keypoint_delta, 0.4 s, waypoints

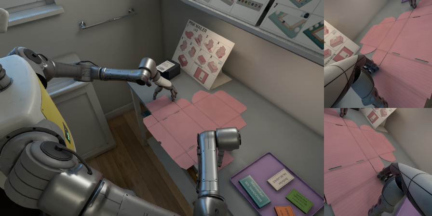R 212 811 494, -7 99 -15, 48 17 86, 92, tips 10 -2 134, 25 105 135, 6 108 136, -11 105 131. L -44 812 880, -17 99 -1, -98 -17 -11, 92, tips 10 3 134, 24 -105 135, 6 -107 135, -11 -105 131. Base. Camera 1637, -5 71 70, 100 7 0

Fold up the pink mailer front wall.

R480504482531498488479501498t500500500i500498501m501495500r500500500 L485502498503498545491501480t500500500i500500500m501502501r500500500 B500500500
